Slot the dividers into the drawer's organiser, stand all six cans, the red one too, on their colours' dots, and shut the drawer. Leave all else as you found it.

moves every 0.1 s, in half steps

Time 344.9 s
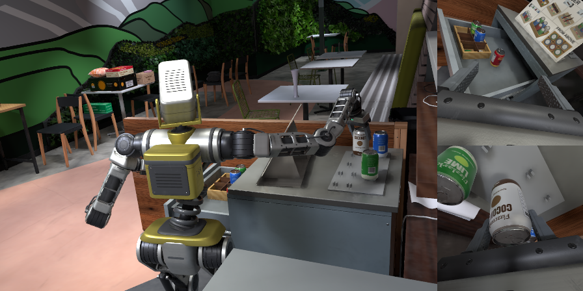C518 R641638659533591523443500582065e582619593 L423660675586533539547475416110e365671589

R454416558500482500500
R453418560500482500500
R450420560500482500500
R449422562501482498500
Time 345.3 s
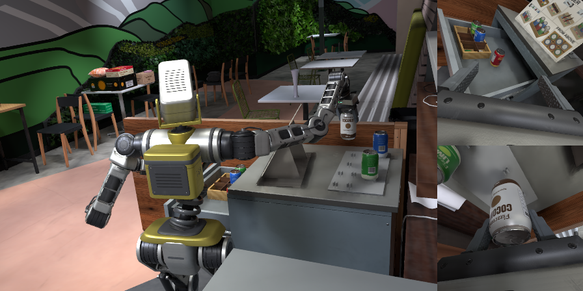C518 R631621671530592527433500574065e579610606 L423660675586533539547475416110e365671589

R446424563501482498500
R443426560500482500500
R437430562502482501500
R433434561501484498500
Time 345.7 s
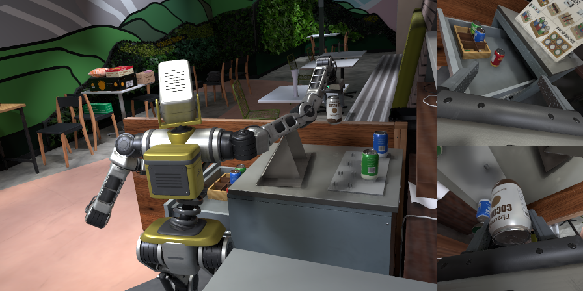C518 R618606685526592531423500564065e571598617 L423660675586533539547475416110e365671589

R429438556501484498500
R422438552500484500500
R418440547500482500500
R413442543501480498500
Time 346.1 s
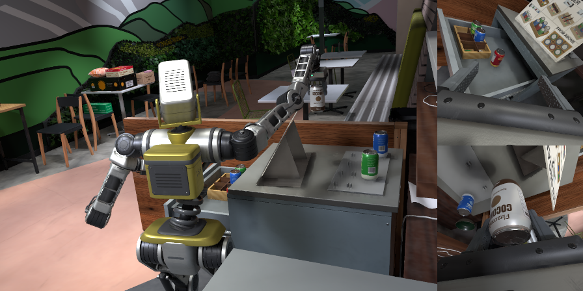C518 R602593696522591534416500554065e561586626 L423660675586533539547475416110e365671589

R415448537500482500500
R421454532502484501500
R438464524502486501500
R458476516500490500500
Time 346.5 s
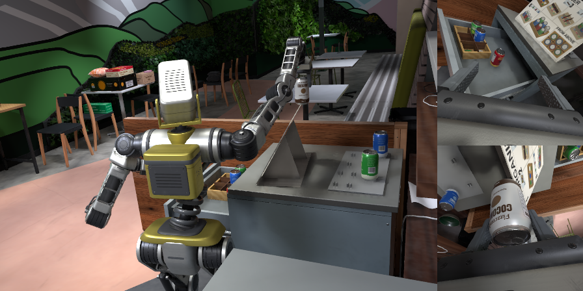C518 R587585702518591537410500544065e551578630 L423660675586532539547475416110e365671589

R479488506
R493494500
hold
R500498500
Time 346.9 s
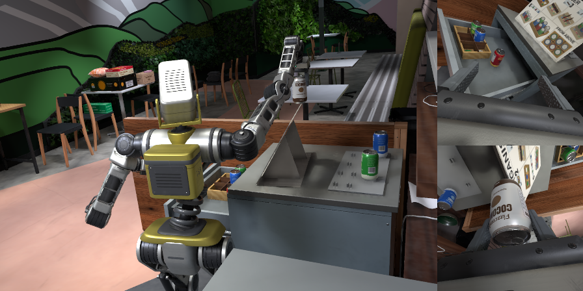C518 R585584702518591536410500543065e549577630 L423660675586533539547475416110e365671589

hold
hold
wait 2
B500500504
B500500515
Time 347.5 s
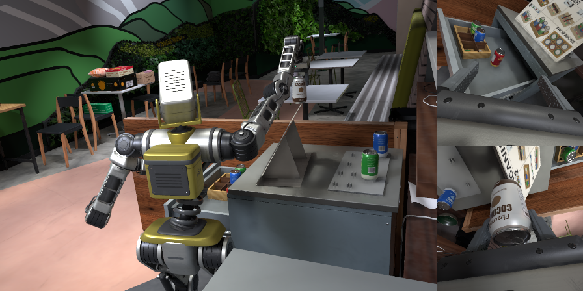C518 R585584703517591536410500543065e549576631 L423660675586533539548475416110e365671588

B500500531
R494498501 B500500546
L496500499 B500500558
R497496501 B500500566
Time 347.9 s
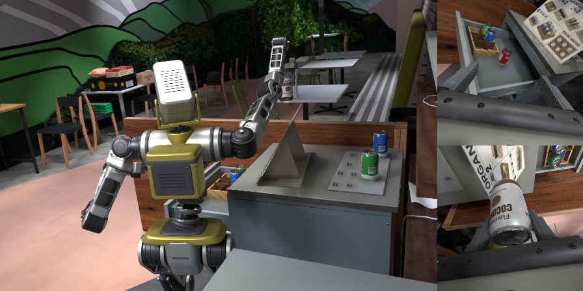C518 R568585718513591538405500531065e541577642 L411660670581532549558475422110e365671577

R497496501 B500500570
B500500570
B500500566
B500500558
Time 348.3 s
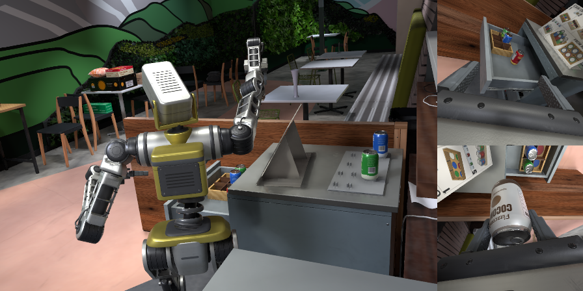C518 R536584739505592540401500511065e526576658 L393660660569532565572475436110e367670559

B500500546
R504496498 B500500532
L503500499 B500500516
R505498496 L503500502
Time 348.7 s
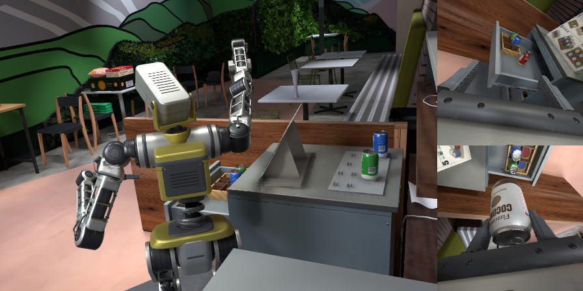C518 R519584746501592540400500501065e517576665 L385660653562532572579475444110e369671550

hold
L500500500
hold
R498496499
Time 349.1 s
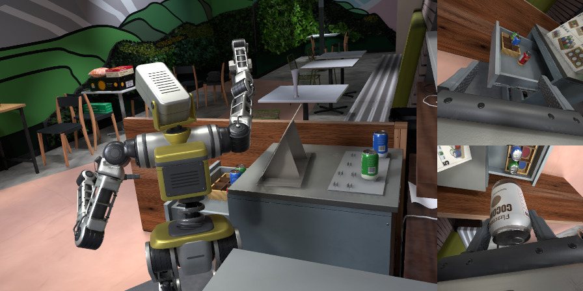C518 R520584746501591540400500501065e518577666 L385660653562532571578475443110e369671550

hold
hold
R488512507
R476530515
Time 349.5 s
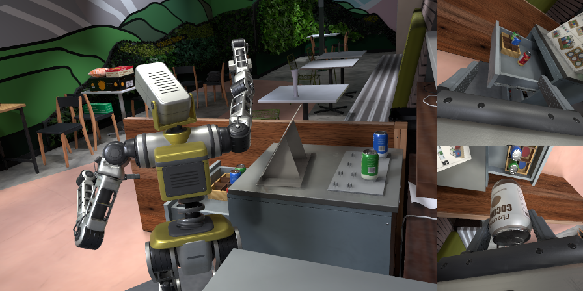C518 R519585747501591541400500501065e518577666 L385660653562532571578475443110e369671550

R462552525
R453568531
R451582534
R456590533
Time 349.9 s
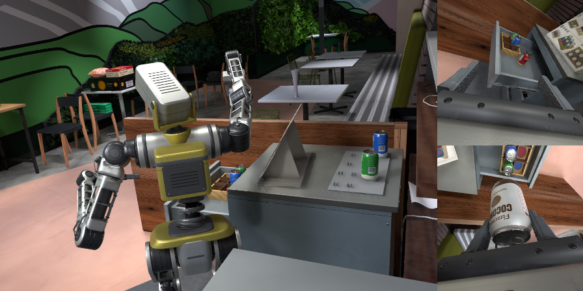C518 R510600753501591540400500501065e516588670 L385660653562533571578475443110e369671550

R467596528
R477600523
R491604518
R498604513
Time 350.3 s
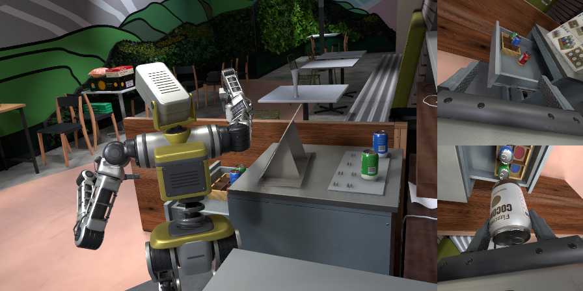C518 R505622759501591541400500501065e516604673 L385660653562533571578475443110e369671550

R499606504
R495606497500502500500
R490604486500506500500
R484602480500508500500e522576481
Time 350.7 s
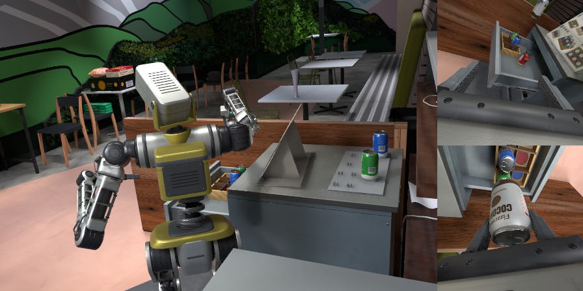C518 R504645758502591540400500503065e520621671 L385660653562533571578475443110e369671550

R479600474500510500500e520572477
R475600469500510500500e514570476
R471596464500512500500e508568474
R471596461499512502500e503562473
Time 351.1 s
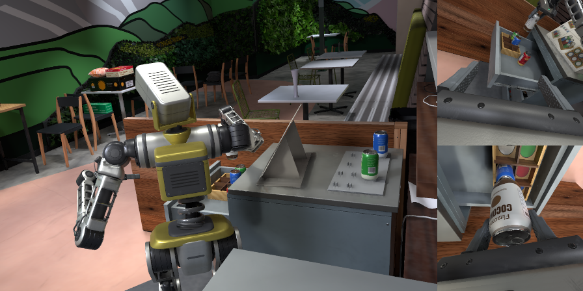C518 R499667752505591541401500511065e524637666 L385660653562533571578475443110e369671550

R473596465500510500500e499556473
R477598470500510500500e496550473
R483596479
R489590488
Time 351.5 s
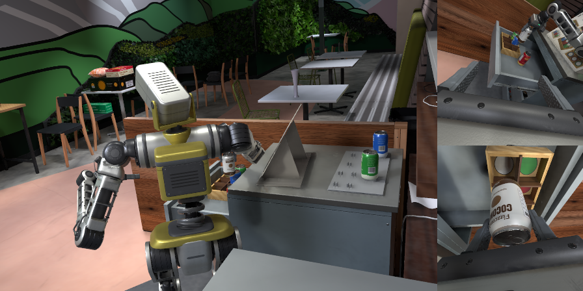C518 R494688746507591540402500518065e523648660 L385660653562533571578475443110e369671550

R494570494
R499548497
R501522498
hold
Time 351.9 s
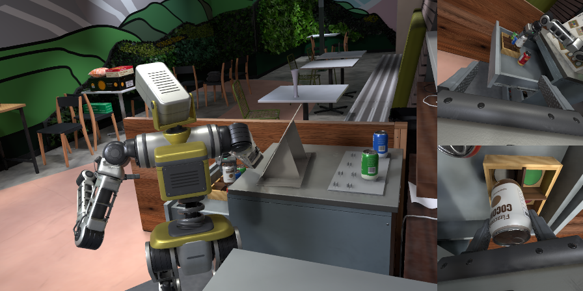C518 R493700745507591540402500518065e521651658 L385660653562533571578475443110e369671550

hold
hold
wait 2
R499494502
hold
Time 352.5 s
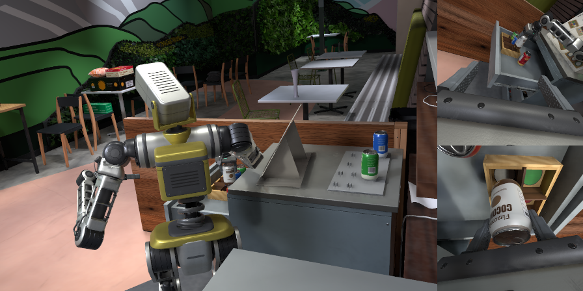C518 R494699745507591540402500518065e521651658 L385660653562532571578475443110e369671550

hold
hold
hold
Re513488506
Re521476512
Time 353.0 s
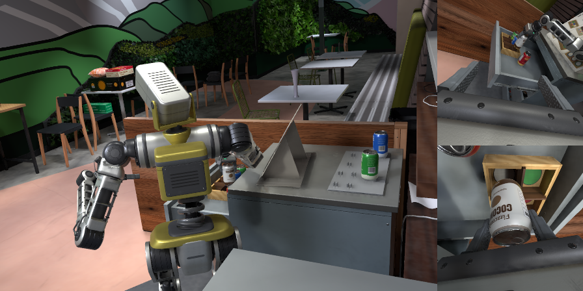C518 R493699746507591540402500518065e522650659 L385660653562532571578475443110e369671550

Re524468514
Re522468514
Re522466514
Re517466514
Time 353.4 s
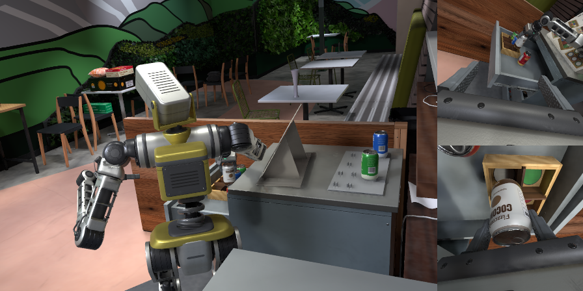C518 R493699746507591540402500518065e526643662 L385660653562532571578475443110e369671550

Re514464514
Re512464515
Re510464514
R498496499e506464513
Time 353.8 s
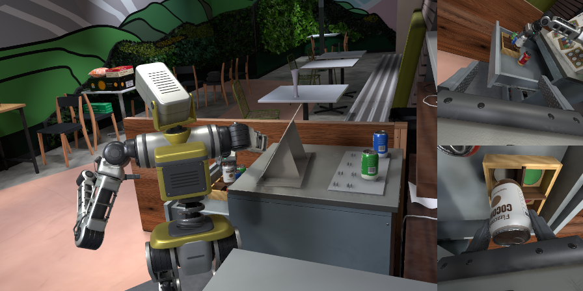C518 R493699746507591540402500518065e529636665 L385660653562532571578475443110e369671550

Re504468512
hold
hold
hold
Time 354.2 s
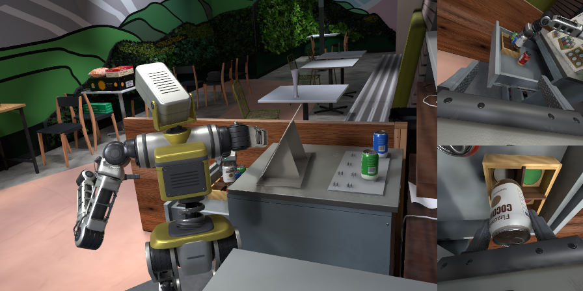C518 R493699746507591540402500518065e530632666 L385660653562532571578475443110e369671550

R501498498
hold
R500502500
R500516500
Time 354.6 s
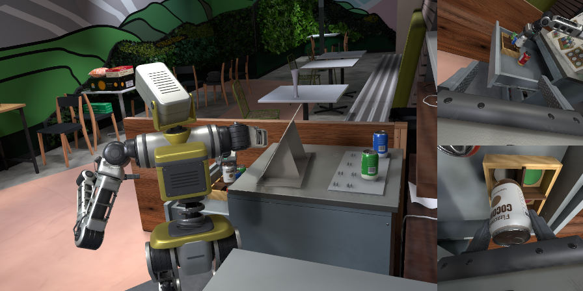C518 R493700746507591540402500518065e530632666 L385660653562532571578475443110e369671550

R500534500
R501548498
R500554500
R500552500
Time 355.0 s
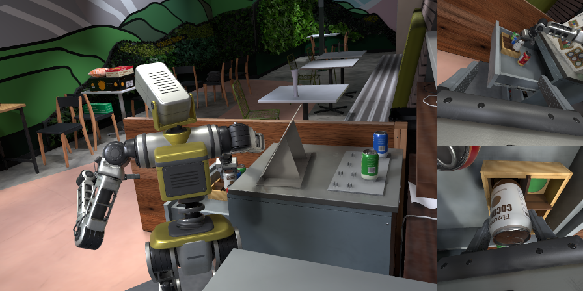C518 R493711746507591540402500518065e526637665 L385660653562533571579475443110e369671550

R500542500
R498532499
R501524498500500500514
R500512500500500500512
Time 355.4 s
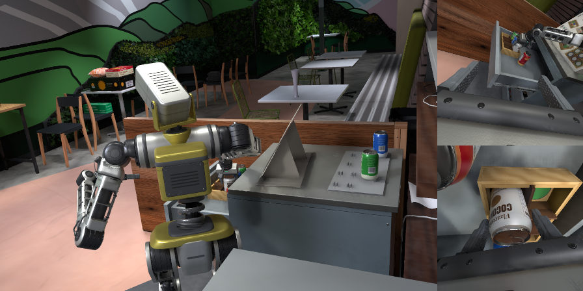C518 R493717746507591540402500518079e522641665 L385660653562532571578475443110e369671550

hold
hold
R499494497e506490502
R498478489
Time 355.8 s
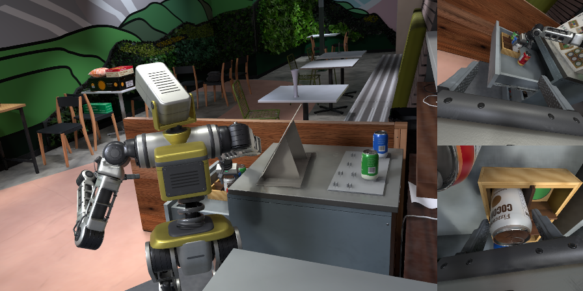C518 R493717745507591540402500518077e522640665 L385660653562532571578475443110e369671550

R498458482
R499434473
R501414477500502500500
R514402493500504500500
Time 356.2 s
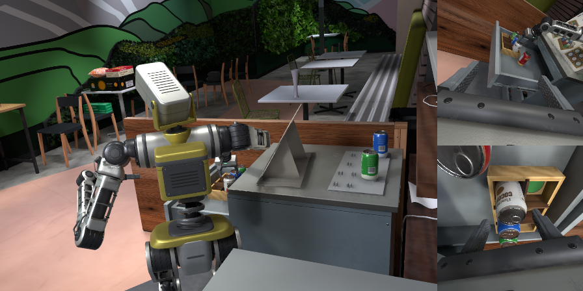C518 R493702740508591540402500519077e532634664 L385660653562532571578475443110e369670550

R528400509500504500500e533452505
R534398518500504500500e527446506
R535400519498506499500
R541400518498506499500
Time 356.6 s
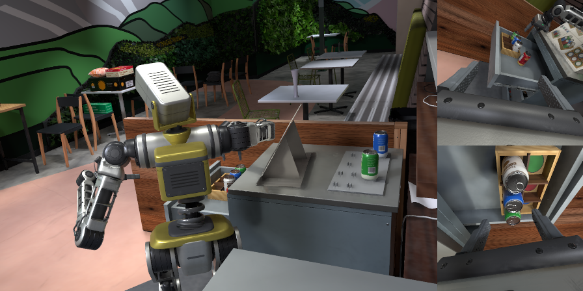C518 R501680744510591540403500522077e539624665 L385660653562532571578475443110e369671550

R545402516500506500500
R547404512
R549406509500504500500
R554408505500506500500
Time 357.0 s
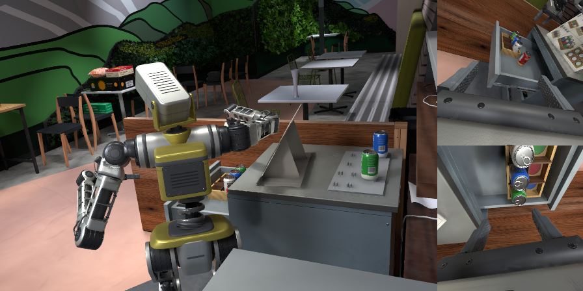C518 R511659746511591540403500526077e543616664 L385660653562532571578475443110e369671550

R559410501500506500500
R563412499500506500500e525458488
R564414497500506500500
R567414497500506500500
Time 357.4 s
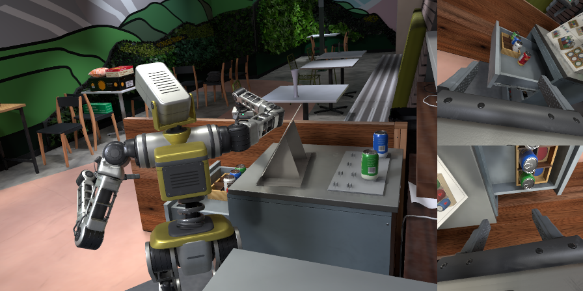C518 R525641746512591540404500530077e548608661 L385660653562532571578475443110e369671550

R566414498500504500500
R566414498500504500500
R563414499501506498505
R564414502499506497500
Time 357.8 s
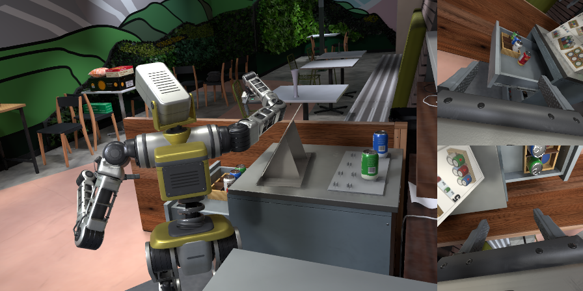C518 R539622745514591539406500533082e550600659 L385660653562532571578475443110e369671550

R562414505498506499500
R559418506500506500500
R553428504
R541444503501504498500
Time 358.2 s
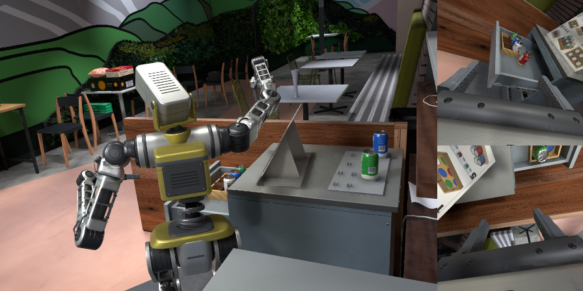C518 R551606746514591538407500536082e544590661 L385660653562532571578475443110e369671550

R525464502501502498503
R511484502
hold
R502500501500502500496
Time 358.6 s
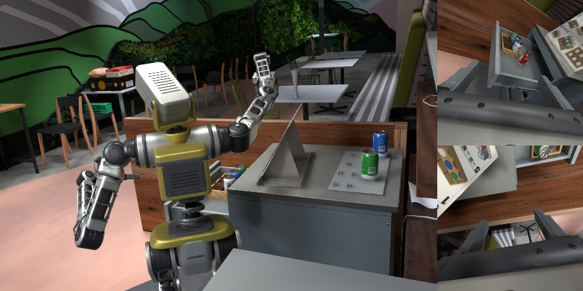C518 R553602746515591539407500536084e541586661 L385660653562532571578475443110e369671550

hold
hold
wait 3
R500502500
hold
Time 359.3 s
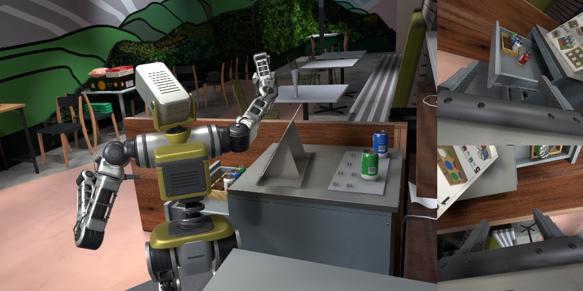C518 R553602746515591539407500537081e541586662 L385660653562532571578475443110e369671550

R499502502
hold
hold
hold
B500500495
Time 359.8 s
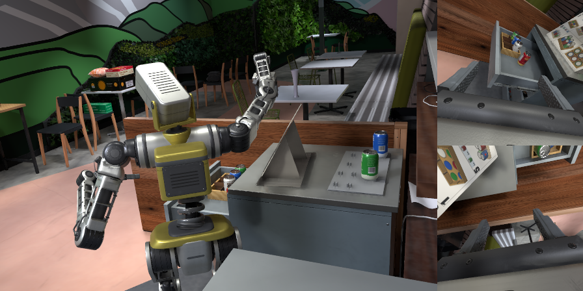C518 R553603746515591539407500537081e540586662 L385660653562532571578475443110e369671550

B500500484
B500500469
R504500498 L502500501 B500500455
R505500496 B500500443
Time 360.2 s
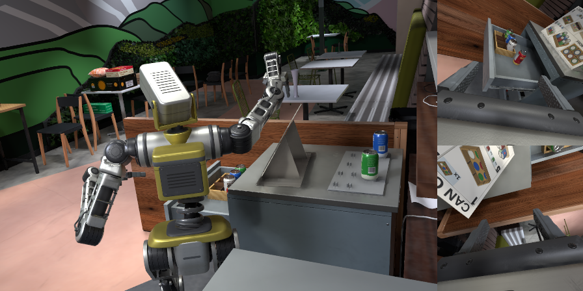C518 R570602735519591537412500547081e547586654 L393660660569532565572475436110e367671557

L502500501 B500500435
B500500429
R503500499 B500500426
B500500427
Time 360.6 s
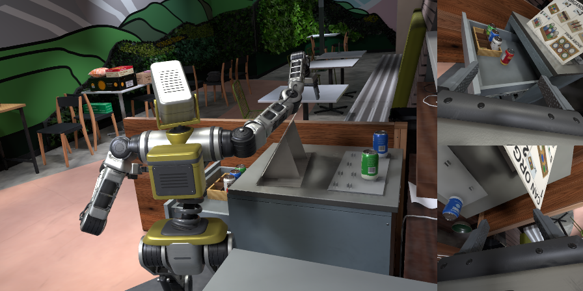C518 R601603707526591532423500564081e561587633 L412660671581532549557475422110e365671576

B500500431
R497500501 B500500438
B500500447
B500500459
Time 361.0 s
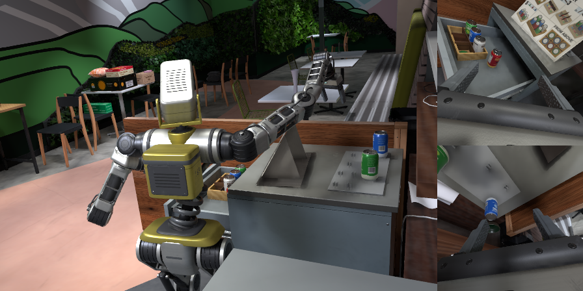C518 R621603679532591527436500577081e570587612 L429660677588533534542475413110e366671593

R499500502 B500500474
R498500503 L498500499 B500500489
R497500505 L497500501
L497500501
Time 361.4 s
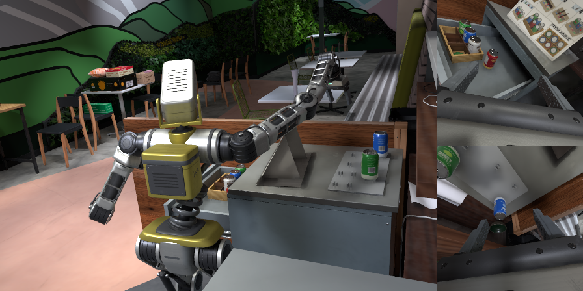C518 R624603674532591526438500579081e571587607 L432660678589532531540475412110e367671597

hold
hold
R502512489499506502500
R504528476498512503500
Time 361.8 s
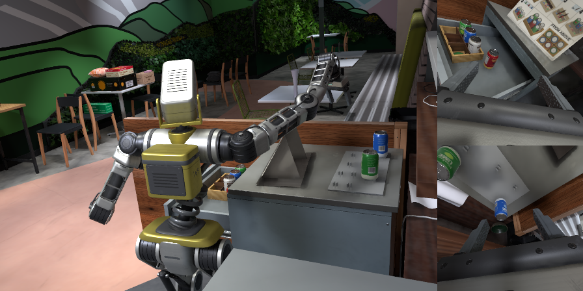C518 R624604673533591524441500580081e572587606 L432660678589532531540475412110e367671596

R509548458496518507500
R512560446494522508500
R514566435496528507500
R515568431498530503500
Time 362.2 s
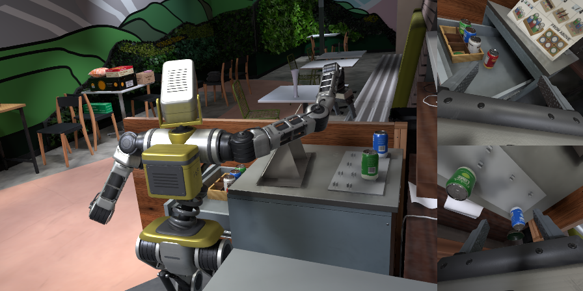C518 R627617661532593516456500590081e579596596 L432660678589532531540475412110e367671597

R514568428500530500500
R516566426501530498500
R518560423500532500500
R520556420500530500500
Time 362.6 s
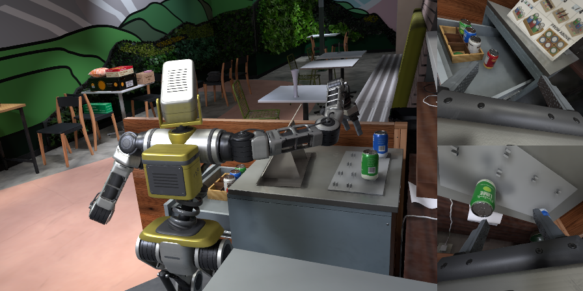C518 R630631645536593508478500597081e584605580 L432660678589532531540475412110e367671597

R521548422501528496500
R522538428502526494500
R518524445501520496500
R513514463499512497500
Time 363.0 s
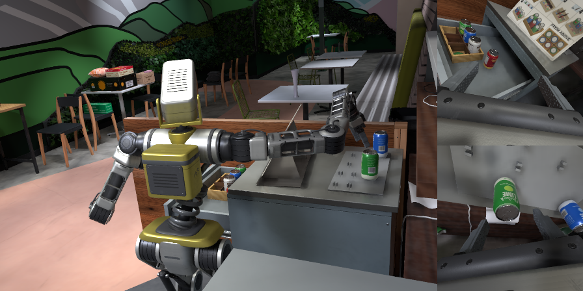C518 R634638631540592502494500600081e585608567 L432660678589532531540475412110e367671597

R507506483
R502502494500502500500
hold
hold
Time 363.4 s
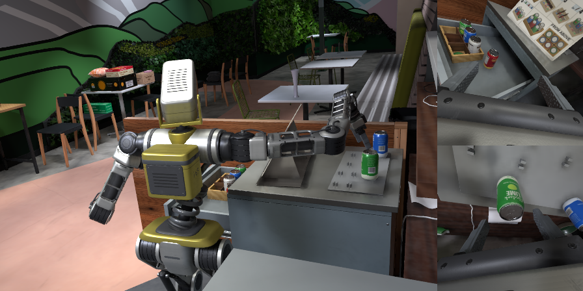C518 R635638629541591502496500600081e585608565 L432660678589532531540475412110e367671597

R507514500
R516528501
R525544502
R529554503e503506507
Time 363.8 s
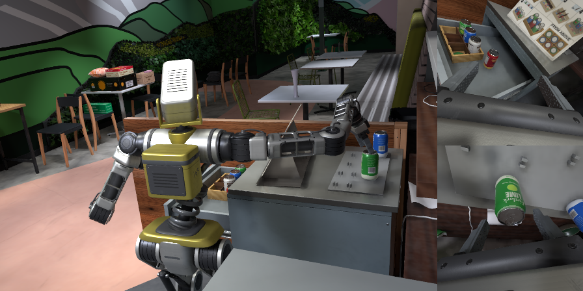C518 R639645630540592502496500600081e585609565 L432660678589532531540475412110e367671596

R531558501e501504506
R526550501
R519540501
R513530502
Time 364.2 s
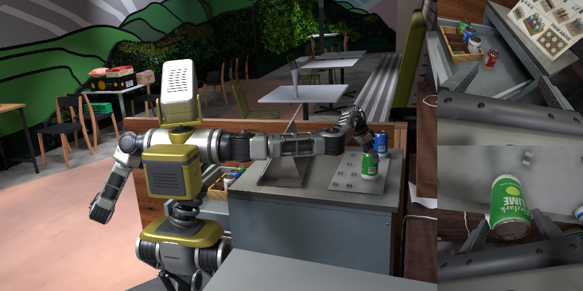C518 R644655630540592502496500600081e585611567 L432660678589532531540475412110e367671596

R506516502
hold
hold
R501500498500500500460
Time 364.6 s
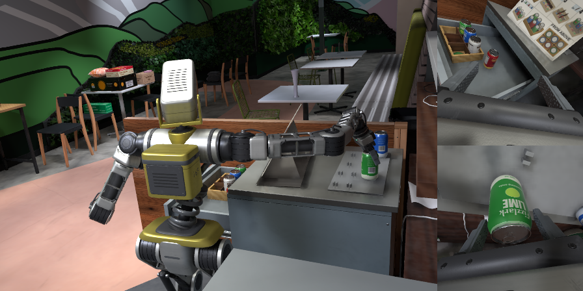C518 R644657630540591502496500600076e585611567 L432660678589532531540475412110e367671596

R501500498500500500460
R501500498498500499460
R500500500498500499490
R500496500500500500490
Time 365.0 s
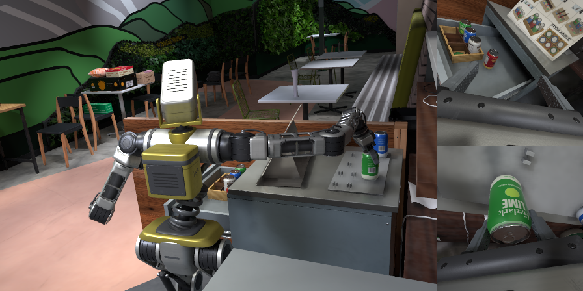C518 R644657630541591501496500600065e585611567 L432660678589532531540475412110e367671596

R500480500500500500490
R502458501
R507430512501492498500
R516408520500484500500
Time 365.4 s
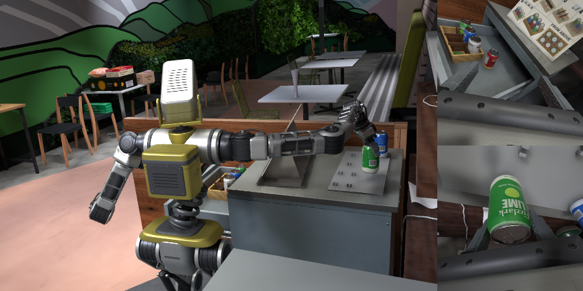C518 R646646631541591503492500600065e585610569 L432660678589532531540475412110e367671596

R523400530500478500500
R525400538500474500500
R518402545501470498500
R506402549501468498500
